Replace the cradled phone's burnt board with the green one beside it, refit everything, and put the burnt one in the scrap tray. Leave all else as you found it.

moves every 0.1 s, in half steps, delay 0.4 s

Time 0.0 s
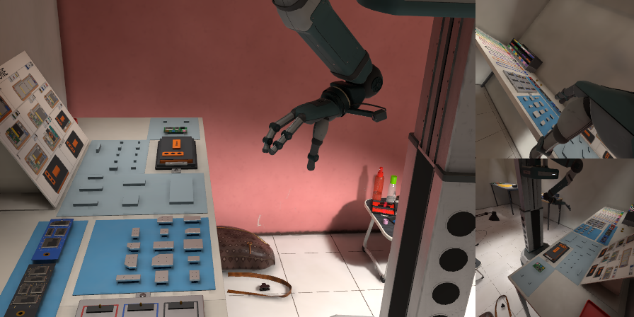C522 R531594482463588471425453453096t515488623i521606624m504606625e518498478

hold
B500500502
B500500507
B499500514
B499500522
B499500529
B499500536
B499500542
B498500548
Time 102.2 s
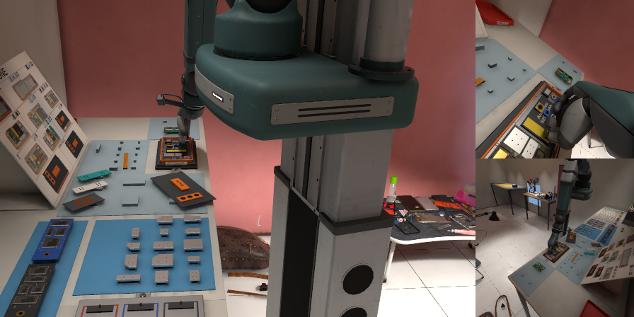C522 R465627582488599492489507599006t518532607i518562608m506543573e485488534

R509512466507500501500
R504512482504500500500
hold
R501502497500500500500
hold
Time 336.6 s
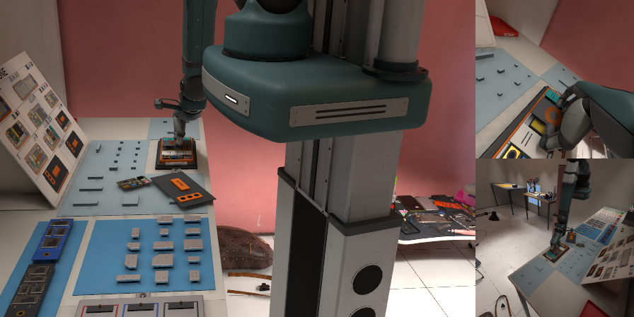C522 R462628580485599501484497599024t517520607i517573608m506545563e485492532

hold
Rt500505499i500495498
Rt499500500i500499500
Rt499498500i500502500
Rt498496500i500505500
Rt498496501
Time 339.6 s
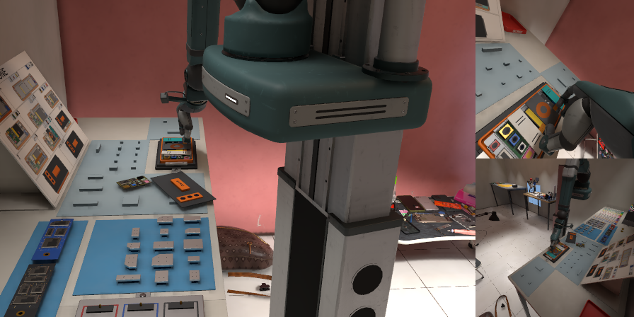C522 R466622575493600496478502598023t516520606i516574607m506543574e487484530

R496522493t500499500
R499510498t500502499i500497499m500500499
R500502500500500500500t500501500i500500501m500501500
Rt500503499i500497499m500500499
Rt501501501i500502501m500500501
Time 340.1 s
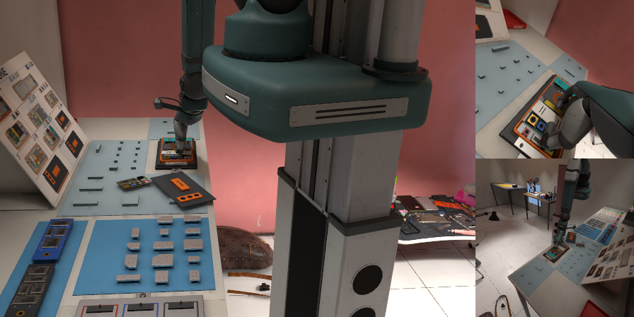C522 R463629567486598489486510599018t516523606i517569607m506543574e484488530

Rt501504501i500496501
Rt501504500
Rt501504500i501495501
Rt500500499i500499500
Rt500502498i500497498m500500499
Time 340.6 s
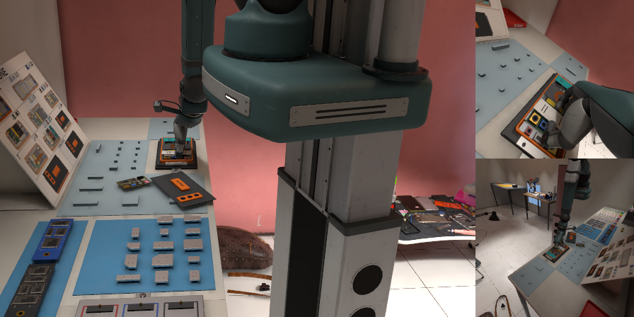C522 R463629567486598489486510599015t517525606i517567607m506543574e484489530

Rt500506497i501494496m500500497
Rt501509497i502492496
Rt501508497m500500497
R500502500m500500497
Rm500500497
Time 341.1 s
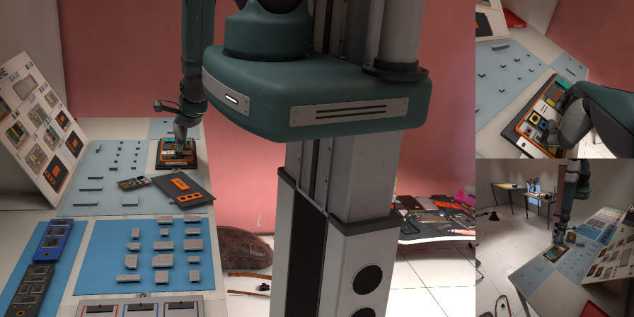C522 R463629567486598489486509599012t517527606i518564608m506543574e484489530

Rm500500497
hold
R500496500502498499500m500500497
R500490500504496498500
R499488498508494498500m500500497
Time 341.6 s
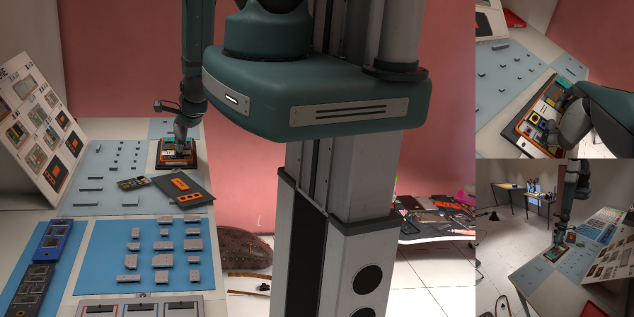C522 R463629567486598489486509599012t517527607i518564607m506543569e484489530

R499490498509492500500
R500494500506494499500t501505497i500495498m500501498
Rt500503498i499497499
Ri500497499m500501499
hold
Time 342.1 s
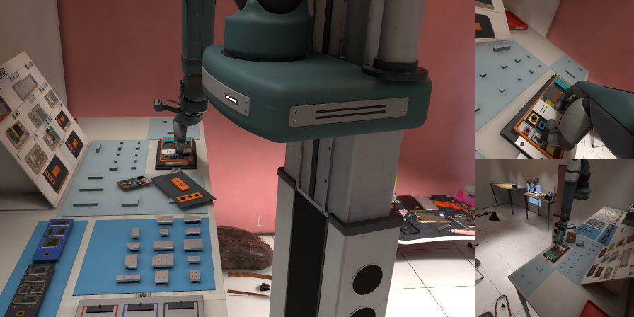C522 R464628567487599492483506598012t517527607i518565607m506543565e484487530

hold
hold
hold
R500502500499502503500
R500506500497504504500
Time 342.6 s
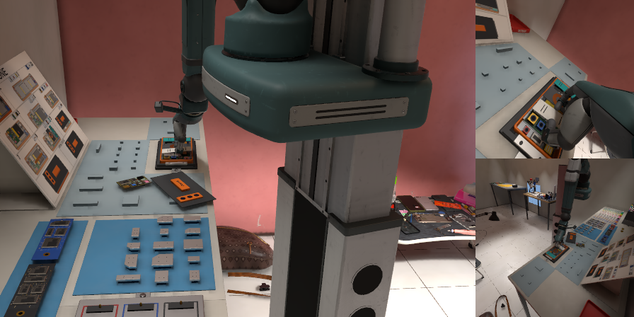C522 R464627567488599494481504598012t517528607i518565608m506545563e484487530

R500510500496504502500
R500510500
R500506500
hold
hold
Rt500502499i500497499
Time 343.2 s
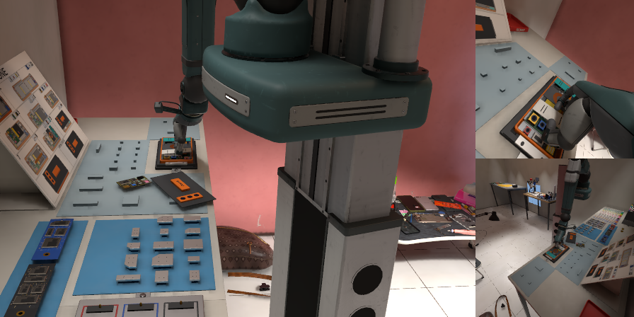C522 R463628567487599493484505599012t517528607i518565608m506545563e484488530

Rt500501500i500499500
Rt500499500i500501500
Rt500496501i500503500
Ri500504500
Rt500498500m500499505
Rt500500499m500500506
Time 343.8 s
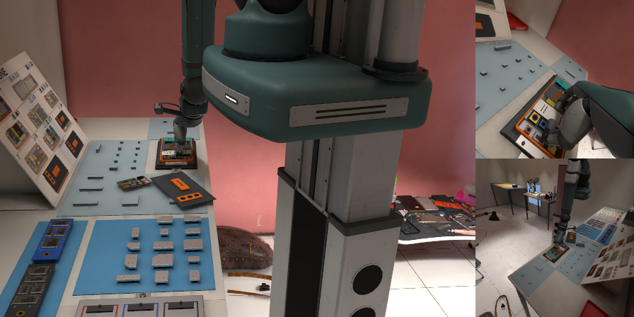C522 R463629567487599492484505599012t517528607i517565608m506545563e484489530

Rm500500506
Rm500500506
R501494502m500499505
R502488508502498499500
R506482520504496495500m500500502
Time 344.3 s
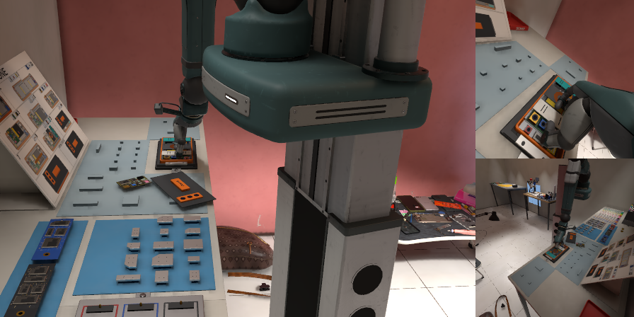C522 R463629567487599492484505599017t517524607i518569608m506544568e484489530

R510480531506492494500
R512476536507492492500
R512476536507490492500
R510482531505492493500
R507488521504494495500
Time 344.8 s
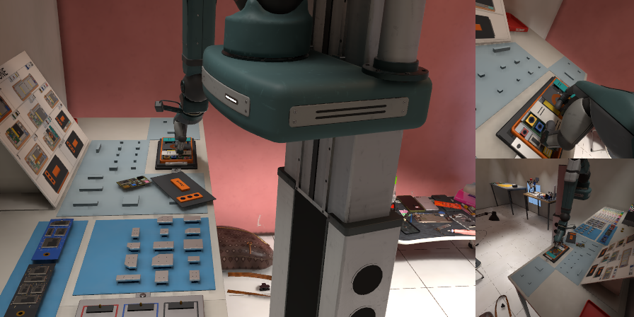C522 R464626570488599494482504598017t517525607i518569608m506543574e485487530

hold
R504498503
hold
hold
R500500500
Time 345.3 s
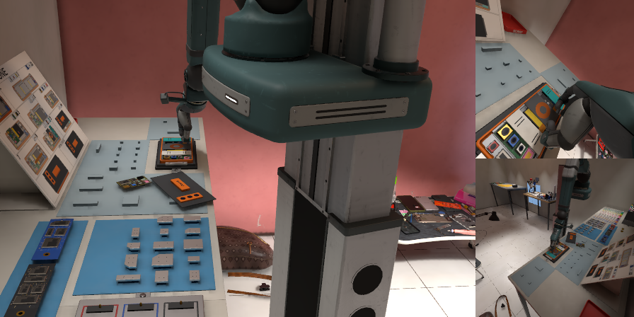C522 R467622578495600499475500597017t517525607i518569608m506544574e488484530

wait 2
R494504489499496498500t500505500i500495500
R491508480501492497500
R490510472503490496500i500495500
R488512468501490497500t500502500i500495500
R485514467501490497500
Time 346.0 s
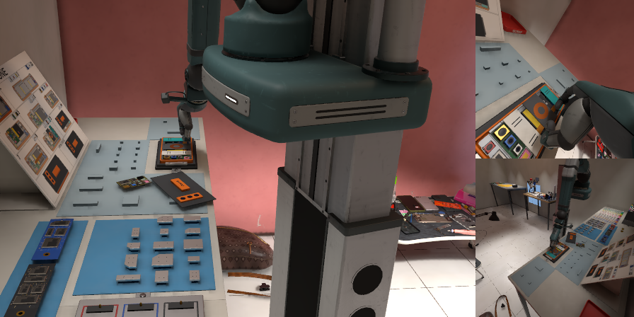C522 R467622577495600498474500597016t517525607i518568608m506544574e487484530

R486514469501490497500t500502500
R489516474501490497500t500503500
R492520481501492497500t500501499i500499499
R495514491t501501498i501496498m500500499
Rt500501500i500499500m500500501
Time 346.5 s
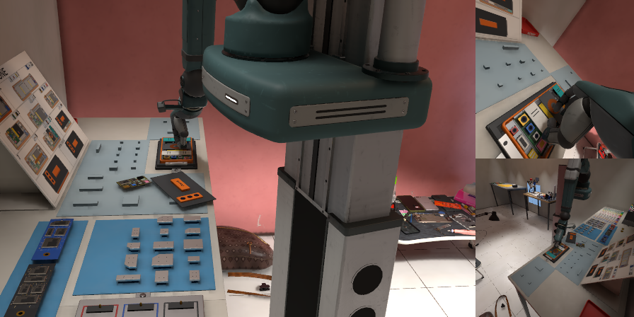C522 R464625569498600500466500594007t517530607i518561608m506544574e484486529

Rt500502499i500498499m500500499
Rt500501501i500502501m500500501
hold
R500504500
R500510500
R500516500
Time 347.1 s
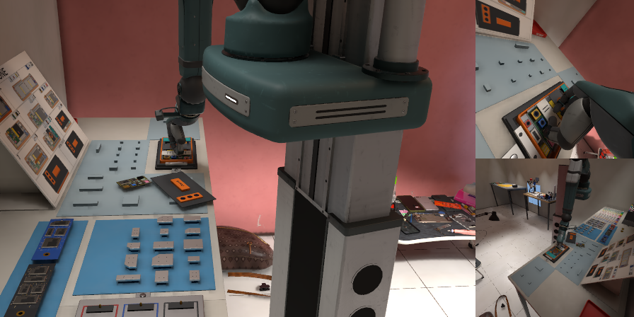C522 R463628567500600500463500593003t518534606i518560608m506543574e482488529

R500520500
R502528499
R502534499i499500501
R501538497i499501502
R501540497t500502501i499499501m500500499
Rt501504500i500496500m500500497
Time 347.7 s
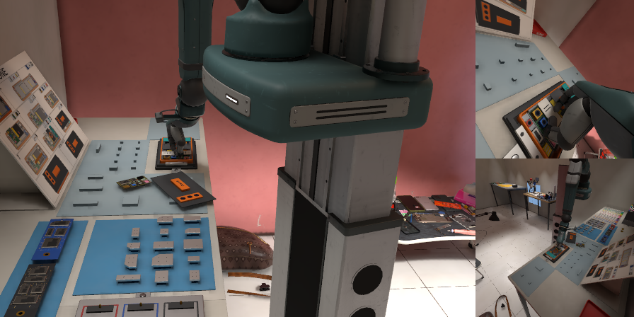C522 R463629567499600501463499593003t518534605i519560606m506543575e482490530

R501536497t501507499i501493499
R502526495t502508499i501492499m500500497
R503514492i501493500m500500497
R504502491t501503501i500496501m500500497
R505490493t500499502i500498503m500500497
